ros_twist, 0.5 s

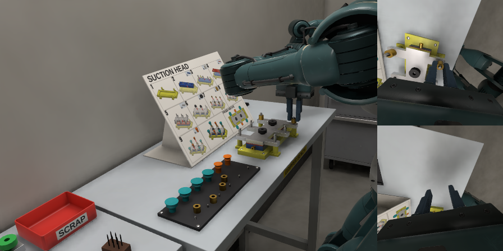R 357 -362 121, 0 1 -100, -91 -41 0, 41. L 296 -162 69, 0 0 -100, -100 -3 0, 16. Base. Camera -67 893 468, 57 -75 -35, -81 -58 -8

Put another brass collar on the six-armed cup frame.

right_twist: {linear: {x: 0.000, y: 0.000, z: 0.000}, angular: {x: 0.00, y: 0.00, z: 0.00}}
right_gripper: {position: 0.041}
left_twist: {linear: {x: 0.000, y: 0.000, z: -0.011}, angular: {x: 0.00, y: 0.00, z: 0.00}}
left_gripper: {position: 0.030}
cmd_vel: {linear: {x: 0.000, y: 0.000}, angular: {z: 0.000}}
